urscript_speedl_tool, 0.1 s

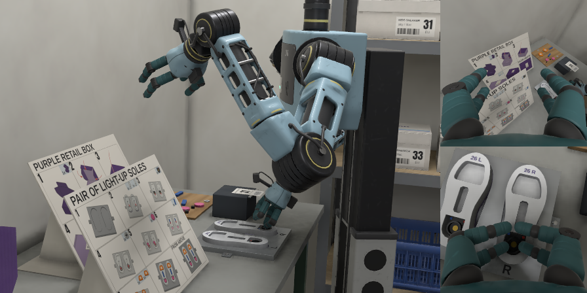R 121 557 1704, -51 86 2, 5 0 100, 3, tips 19 -10 107, 19 9 107, -19 15 110, -19 -15 110. L -111 138 1377, -48 57 67, 81 0 58, 85, tips 19 51 131, 19 -51 131, -19 -51 131, -19 51 131. Base. Camera 592, 1 19 98, 100 -3 0

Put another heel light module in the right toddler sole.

speedl(in_tool([0.000, 0.000, 0.000, 0.00, 0.00, 0.00]), a=5) # right
rq_move(247) # right
set_thumb([0.000, -0.011, 0.000]) # right
set_index([0.000, 0.013, 0.006]) # right
set_middle([0.000, 0.000, 0.000]) # right
set_ring([0.000, 0.000, 0.000]) # right
speedl(in_tool([0.000, 0.000, 0.000, 0.00, 0.00, 0.00]), a=5) # left
rq_move(59) # left
set_thumb([0.000, 0.000, 0.000]) # left
set_index([0.000, 0.000, 0.000]) # left
set_middle([0.000, 0.000, 0.000]) # left
set_ring([0.000, 0.000, 0.000]) # left
set_base([0.000, 0.000, 0.00])
